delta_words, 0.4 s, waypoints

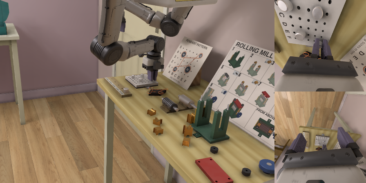R -104 323 1585, 0 100 0, 70 0 72, 94. L 103 502 1361, 0 100 0, 90 0 44, 10. Base. Camera 1342, 2 39 92, 100 -6 0

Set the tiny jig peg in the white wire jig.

L down 6 tipaway 0 open 15 B500500500
